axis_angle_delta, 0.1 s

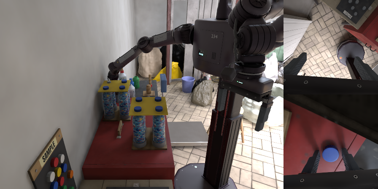R 458 -605 914, -1 0 -100, -1 -100 0, 50. L 455 426 1309, 0 0 -100, 0 -100 0, 110. Base. Camera 903 698 1602, -42 -80 -43, -88 48 -4

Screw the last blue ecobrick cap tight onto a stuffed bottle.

right position: 0.0 0.0 0.0; rotation: -0.59 -0.80 0.12 0.1; gripper: 2.2
left position: 0.0 0.0 0.0; rotation: -0.60 -0.79 -0.13 0.1
